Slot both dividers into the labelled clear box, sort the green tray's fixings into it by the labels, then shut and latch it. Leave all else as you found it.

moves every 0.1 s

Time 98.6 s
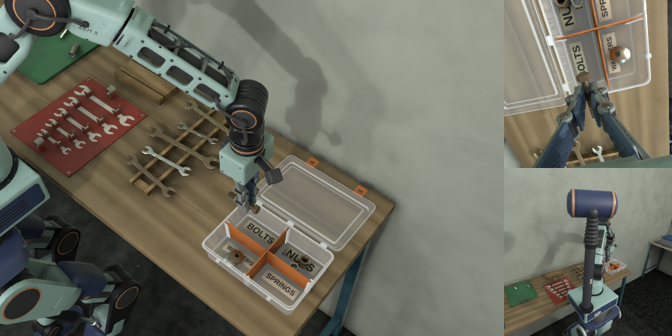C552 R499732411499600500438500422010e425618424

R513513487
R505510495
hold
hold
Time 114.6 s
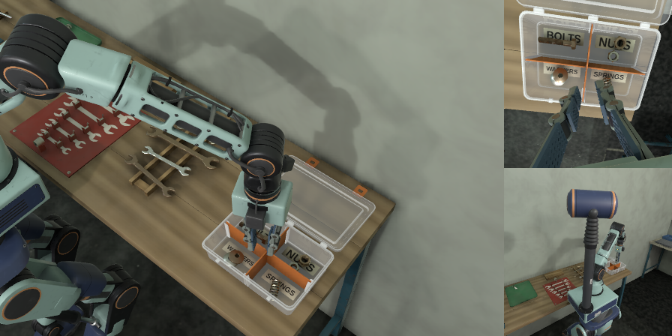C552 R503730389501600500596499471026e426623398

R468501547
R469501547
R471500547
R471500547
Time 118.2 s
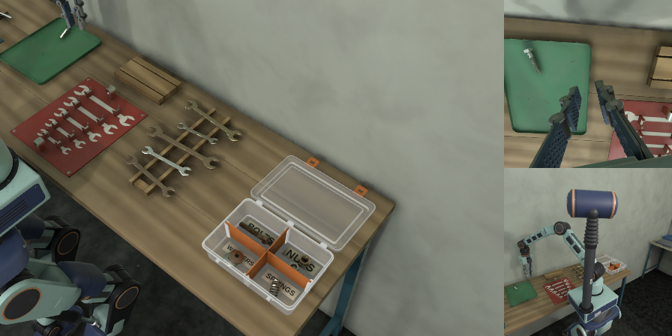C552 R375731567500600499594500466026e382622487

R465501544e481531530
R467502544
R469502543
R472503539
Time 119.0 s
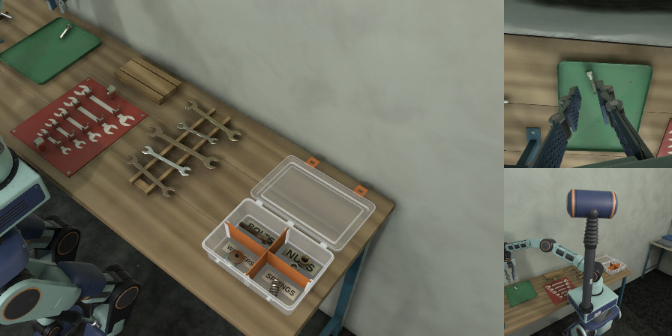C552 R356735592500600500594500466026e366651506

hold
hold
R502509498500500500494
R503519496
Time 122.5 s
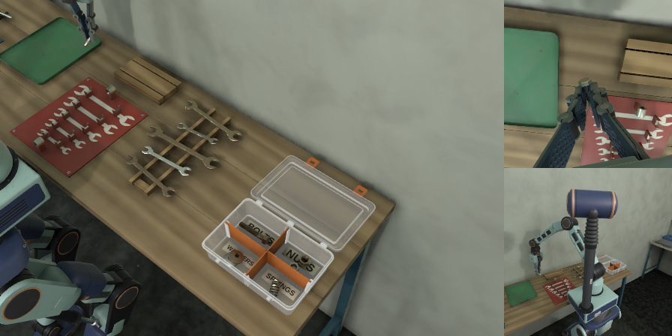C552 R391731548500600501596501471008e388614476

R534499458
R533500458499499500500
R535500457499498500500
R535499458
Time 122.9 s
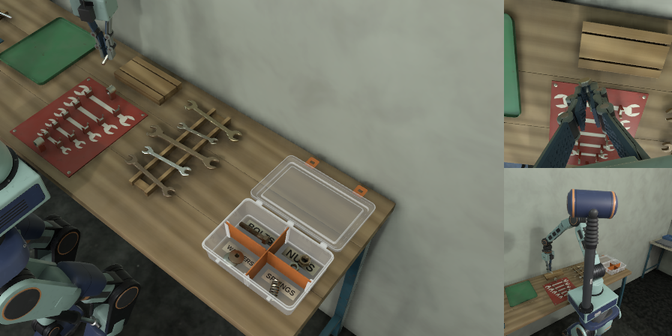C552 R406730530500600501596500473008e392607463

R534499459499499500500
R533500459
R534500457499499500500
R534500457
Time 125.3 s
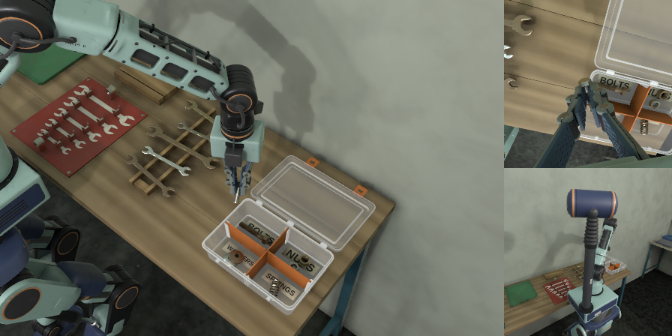C552 R493731422499600501598501483008e420614412

R528503464499499499500
R520508475
R511513487
R504509495
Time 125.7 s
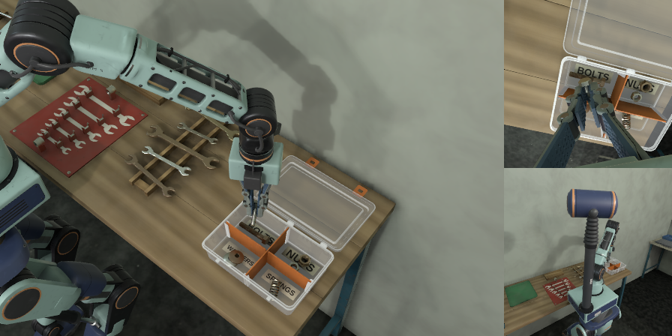C552 R502735410499600500599501483008e426620407

R501503499
hold
hold
R499512500501500500500
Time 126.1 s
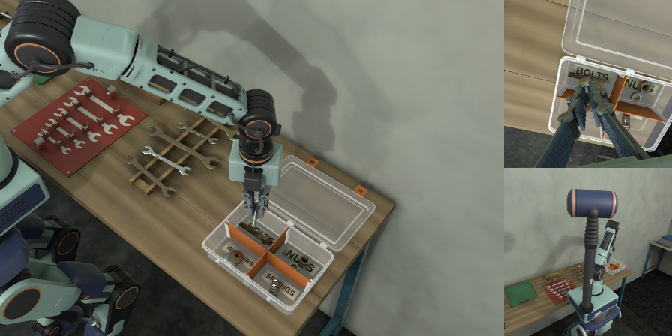C552 R502735410500600500599500483008e427621407

R498524500
R498532500e510513494
R499531501
R500524500
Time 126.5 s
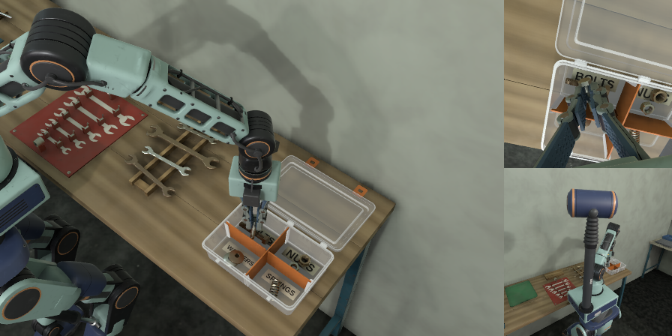C552 R501748410500600501599500483008e431626405

R500515501
R499507501
R500502500
hold
hold
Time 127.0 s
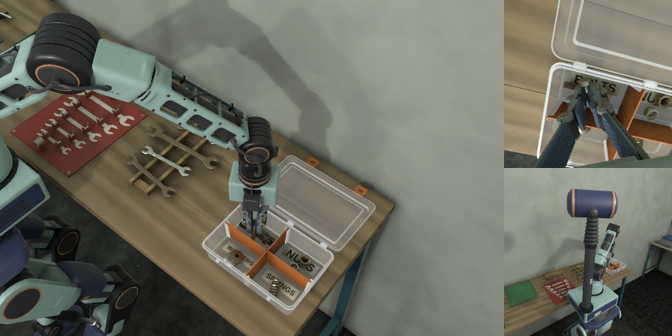C552 R501751410500600501599500483008e432628405

R500500500500500500510
R500500500500500500508
hold
hold
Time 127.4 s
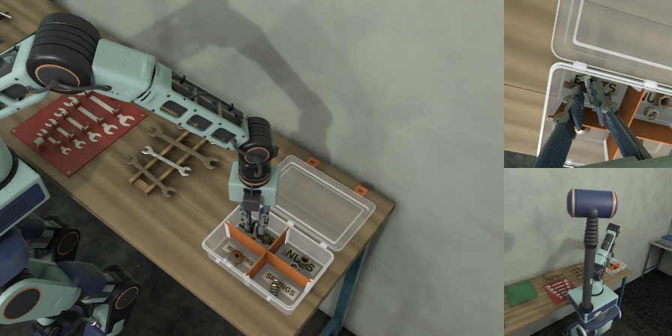C552 R501751410500600501599500483016e432628405

R500498500
R500487500
R501474501
R502461502
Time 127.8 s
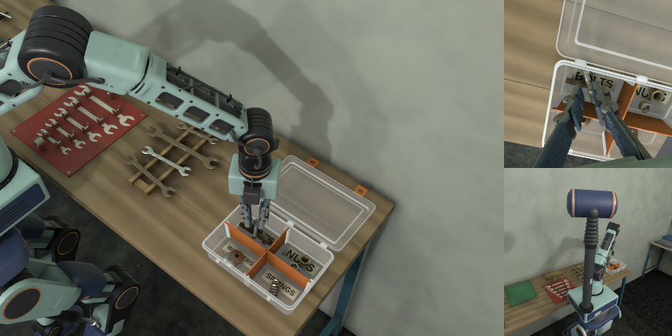C552 R502743410500600501599500483016e430625406

R505455507500502500500
R516463520501507499500
R526479534503512499500
R533491542503515499500
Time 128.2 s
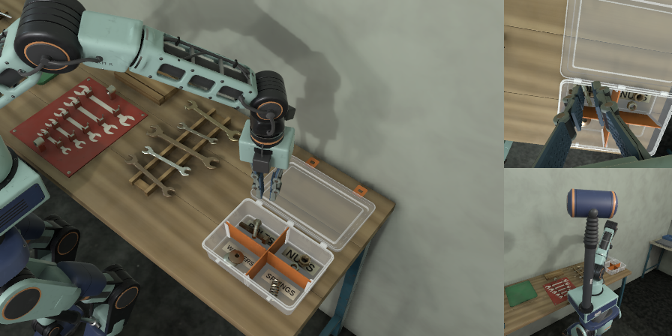C552 R508730419502600502597499474016e428622410

R534497545503516499500
R534499546504516499500
R535499545504516498500
R533499542503515498500
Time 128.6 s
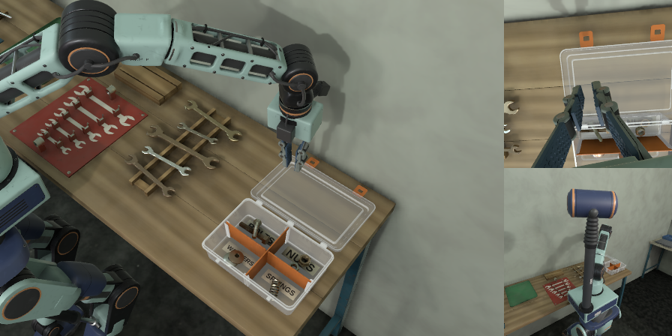C552 R524729440504600507586500449016e437633420

R530499540503514498500
R525500531502511498500
R518499522502508498500
R509499511
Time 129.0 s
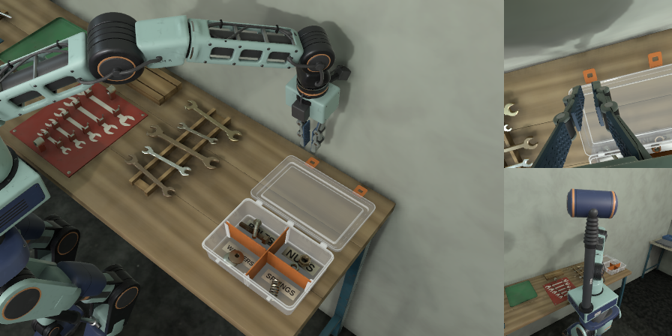C552 R533728453507599509578501437016e443645429

hold
R500500500500500499500
R500500500
hold
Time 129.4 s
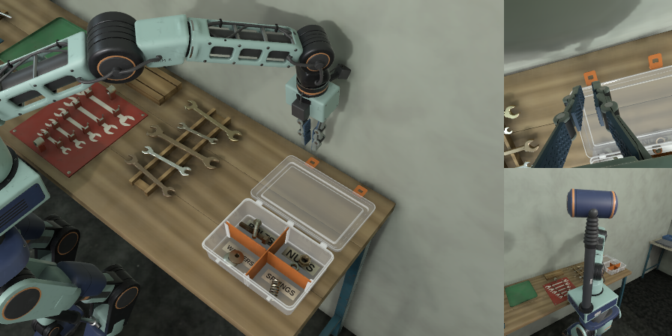C552 R534728453508599509578500437016e443645430

hold
hold
R504509502500500500526
R507518504
R508527505
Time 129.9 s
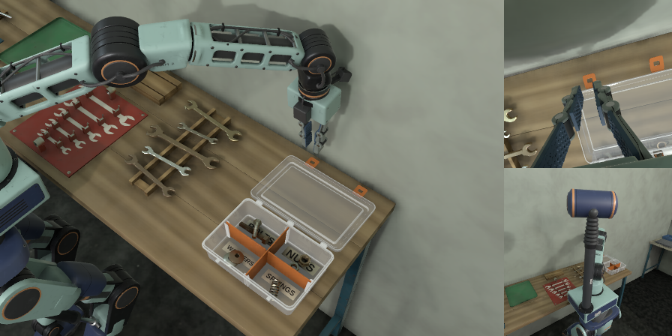C552 R535731453508599509578500437019e445649430

R507529504500501500500
R504528502
R502524501
R500517500
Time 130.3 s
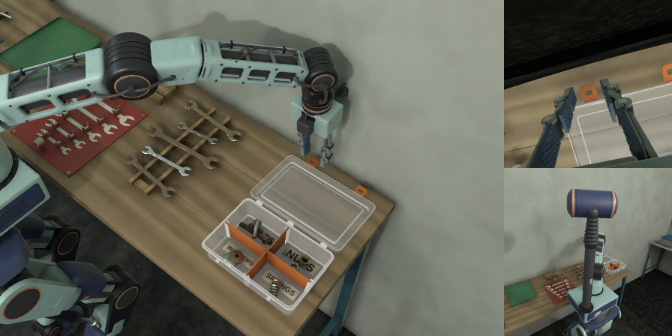C552 R537744455507599509577500436042e448658432

R499512500
R500506500
hold
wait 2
R500500500500500500480
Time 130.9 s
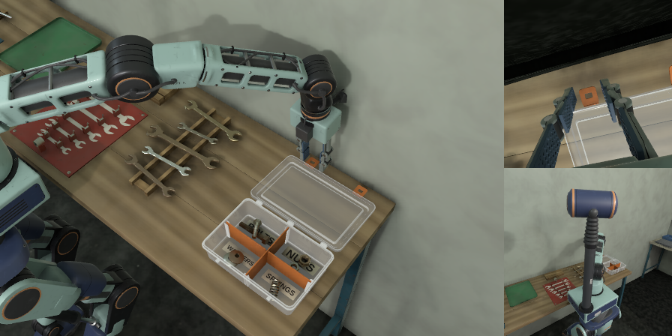C552 R537747455508599509577500436042e448659432

hold
hold
hold
hold
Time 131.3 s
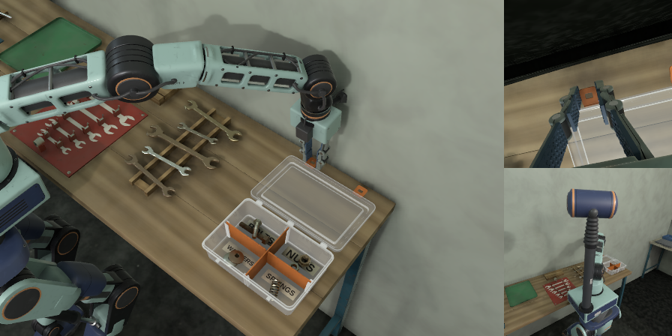C552 R537747455508599509577500436025e448659432

hold
R500499500500500500496
hold
hold
R500500500
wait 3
R500488501503499498500
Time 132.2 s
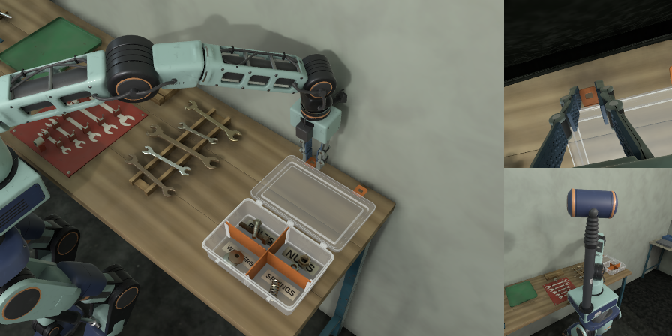C552 R537747455508599509577500436025e448659432

R500474501505499496500
R499461499507500494500
R497458496508500494500
R493456492508500493500
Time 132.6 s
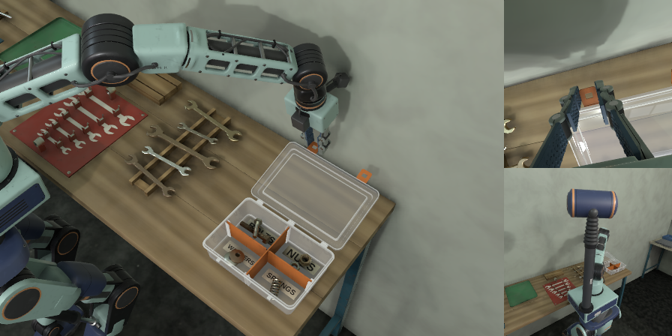C552 R536730454517596521577500437025e443642425

R490457488508500493500
R487459484508500494500
R485462481508500494500
R482466478509500494500
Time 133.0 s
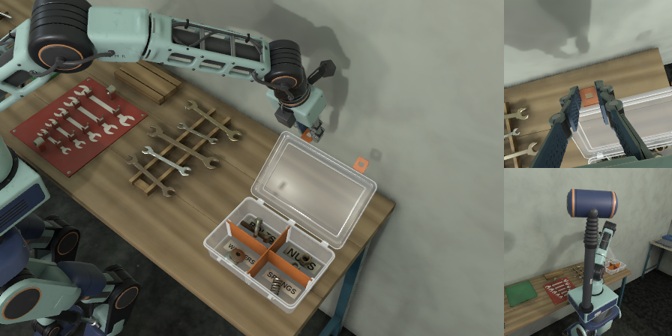C552 R530713446527591532577499437025e431624413

R479468475509500494500e468473465
R477473472508500494500
R476476470508500494500
R475480469508500495500
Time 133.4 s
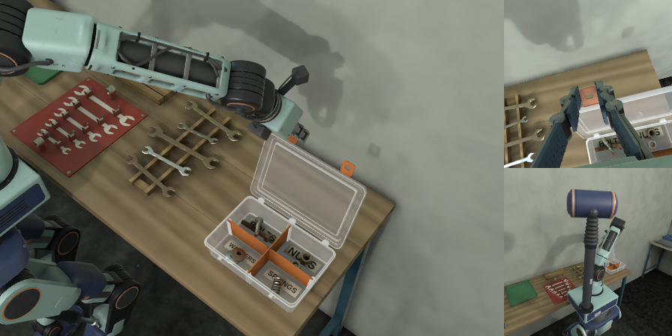C552 R520702434536582543577499436025e416613398

R474483467508500495500
R472488466508499494500
R472492466508499494500
R472497466508500494500
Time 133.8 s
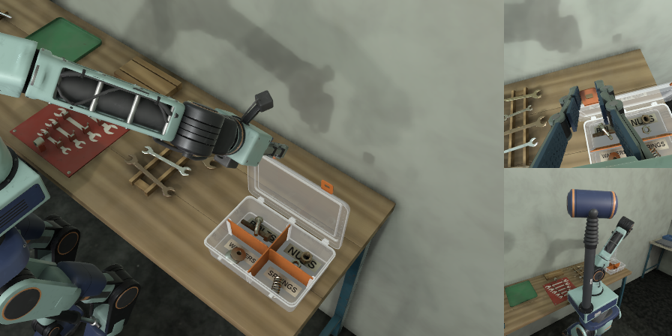C552 R508698420544573553577500437025e401609385

R472501465508500494500
R472505465508500494500
R473510466508500494500
R473516468508500494500
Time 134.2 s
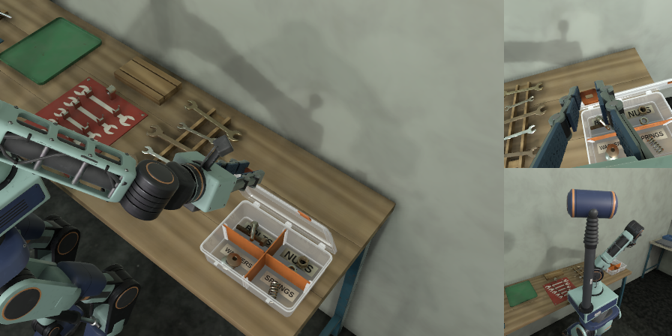C552 R496701405551561561577499436025e388611372

R473520469508499494500
R476525472508499494500
R478529475508500494500
R480534477507500494500
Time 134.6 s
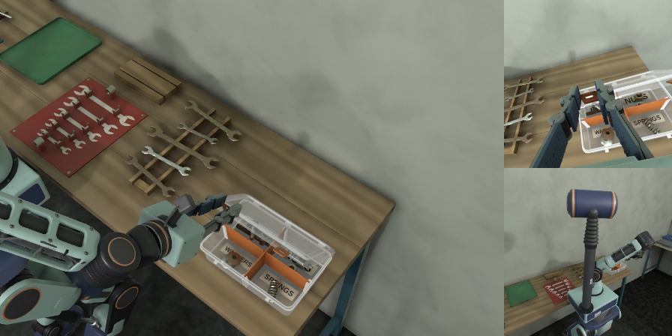C552 R486711392556548568577500436025e379623355

R482537480507499494500
R485538483508500494500
R488539486507500495500
R492534491506500495500
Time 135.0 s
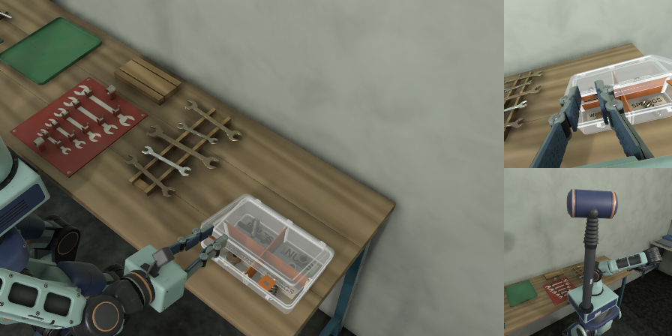C552 R480728385559534573578500437025e373643340

R495528494504500497500
R497522497
R498518498500500500500
R499510499
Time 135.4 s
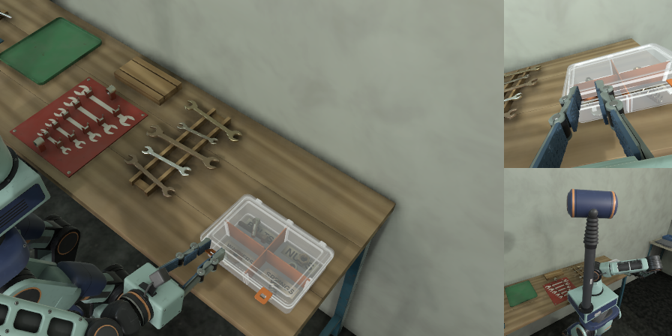C552 R479736384560531574578500437025e373655336

hold
hold
R500500500
R500501500
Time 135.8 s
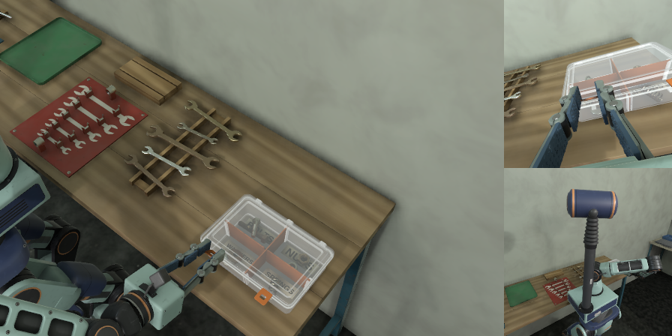C552 R479737384560531574578500437025e373655336

R500502500
hold
R500502500
hold
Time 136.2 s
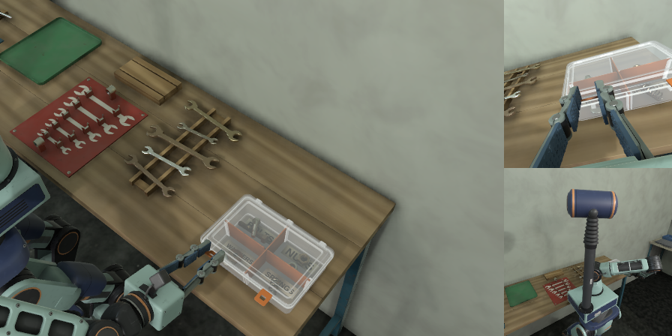C552 R478738384560531574578500437025e373656335

R500502500
R500502500
R501502500
R501502500
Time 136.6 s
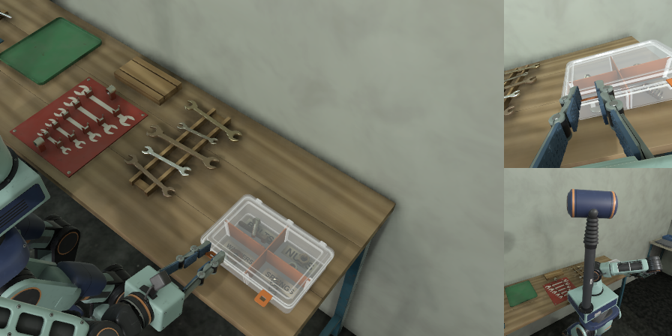C552 R479738384560531574578500437025e373657335

R500502500
R500502500
R500502500
R500502500
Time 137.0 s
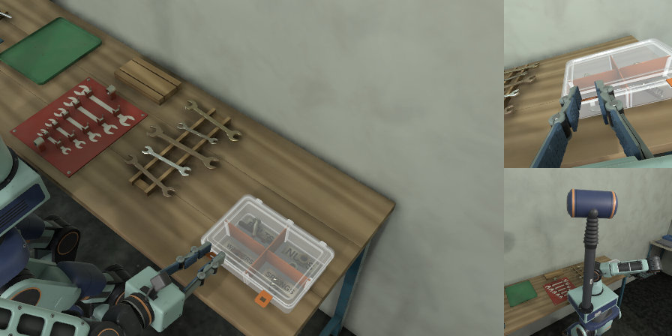C552 R479739384560531574578500437025e373657335

R500502500
R500502501
R500502501
R500500500
hold
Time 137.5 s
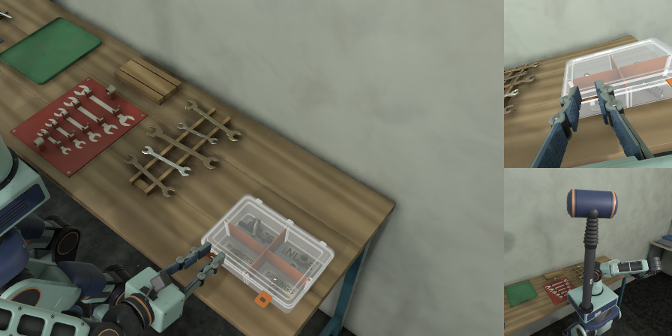C552 R479739384560531574578500437025e373658335

hold
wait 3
R500500500500500500514
hold
hold
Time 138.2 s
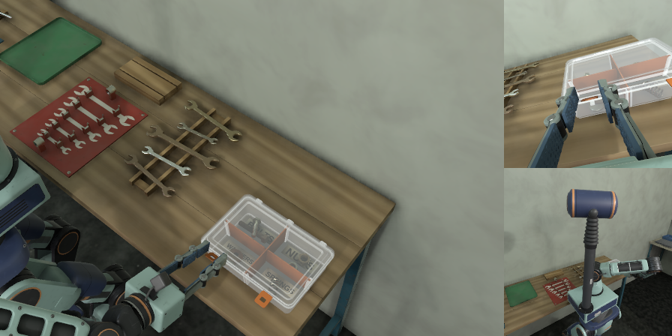C552 R479739384560531574578500437035e373658335

hold
hold
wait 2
R499494498
R496484495
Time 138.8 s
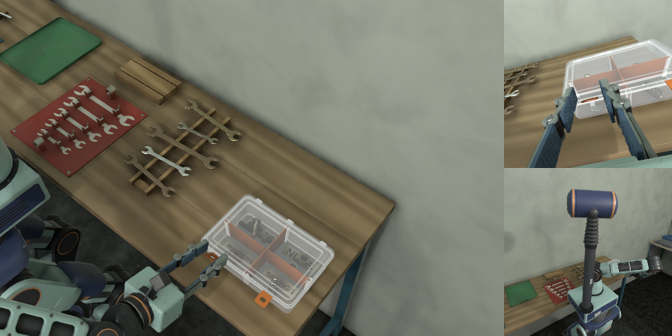C552 R478738383560531574578500437039e373657335

R497481495496500503500
R500487497491500508500
R504493500487500511500
R505496500486500511500
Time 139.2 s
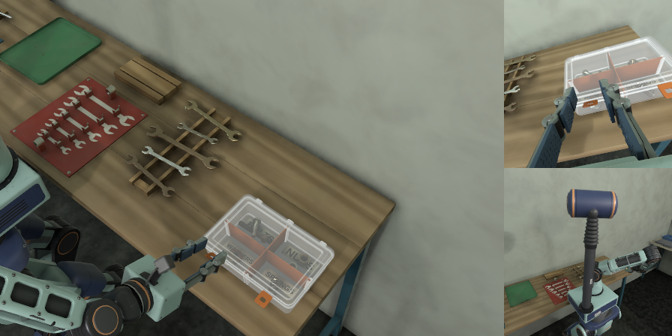C552 R478733382557545569577500437039e375642341

R504497500486500511500
R504497499486500512500
R504496500486500512500
R505496500486500512500
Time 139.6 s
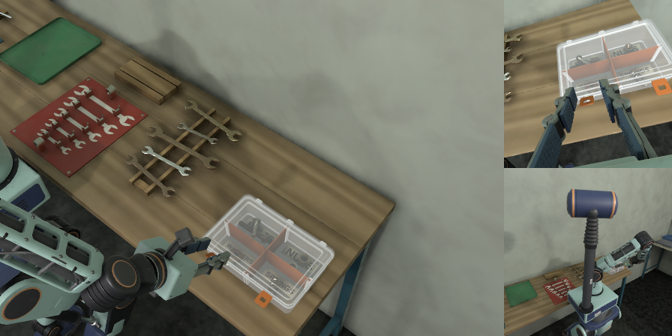C552 R480731382545570555577500437039e385624355

R505497500486500512500
R505496500486500511500
R504496500486500511500
R504496499486500512500
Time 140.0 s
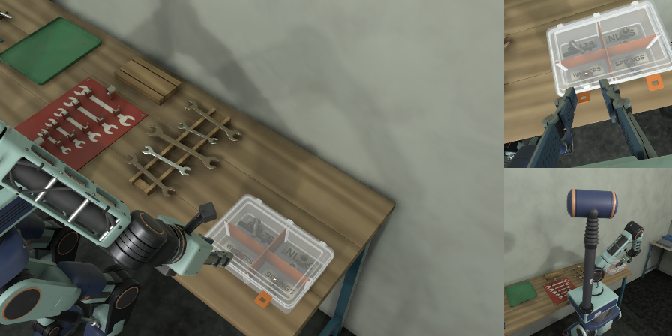C552 R482729382532586539577500436039e394614371

R505497500486500512500
R504497500487500510500
R503497500489500509500
R502498499492500507500
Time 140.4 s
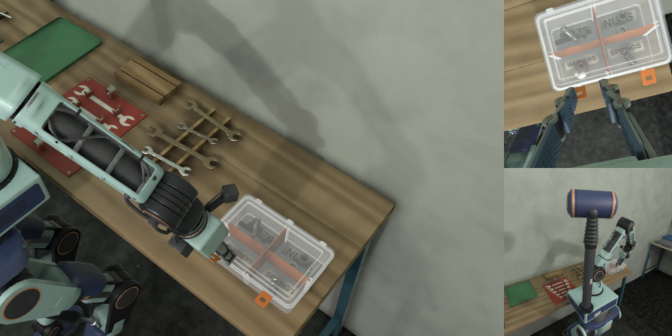C552 R484728382519595523577500436039e402610385

R501499499495500504500
hold
hold
hold
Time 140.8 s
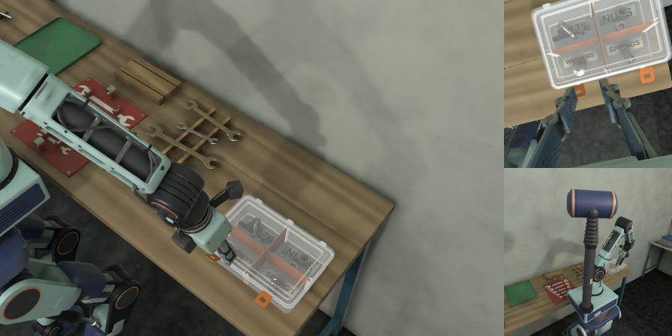C552 R484728381517597520577500436039e404609388

R492508501500500500460
R483516501
R482522500
R487525500
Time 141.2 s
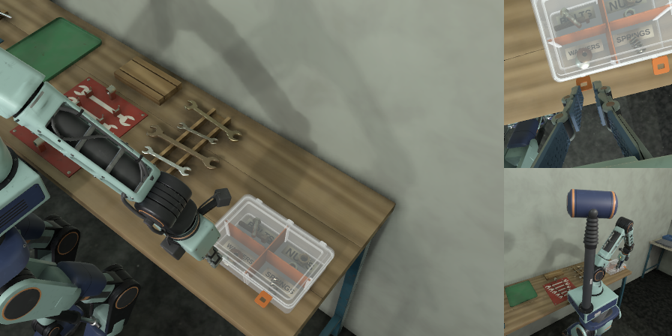C552 R478735382517597520577500436013e403609387

R492527500
R497525500
R501522502
R504517505
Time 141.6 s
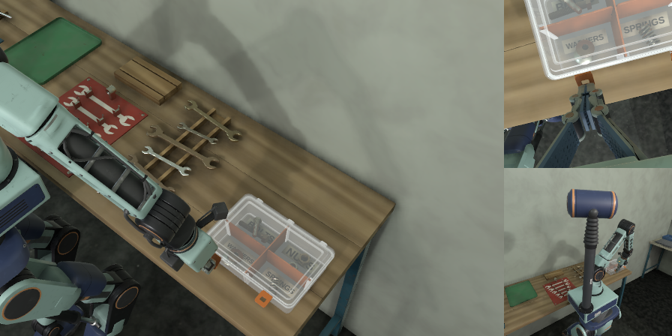C552 R477745382517597520577500436000e407614383

R505511507
R505507507
R505505506
R504503504
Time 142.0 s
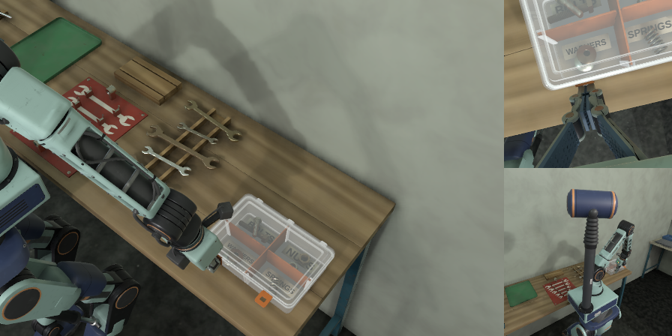C552 R479748385517597520577500436000e410616383

hold
R501501501
hold
hold
R498493492
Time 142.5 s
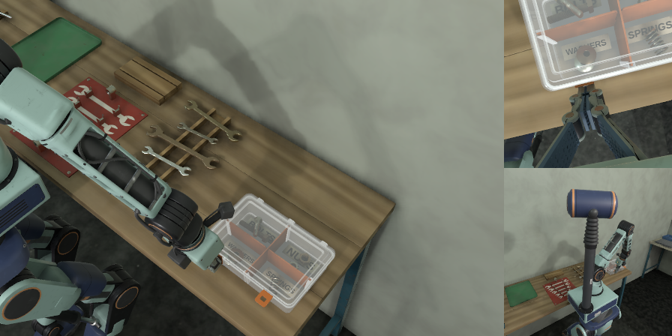C552 R479748385517597520577500436000e411616383

R497485483
R505479474
R518477469
R528484469
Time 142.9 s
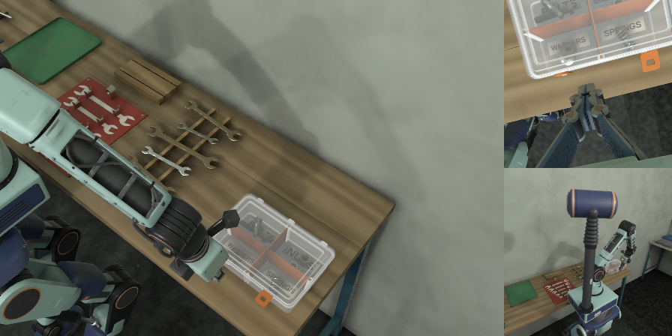C552 R484739373517597520577500436000e408615381

R535492470
R539498473500501501500
R538501475
R528509482
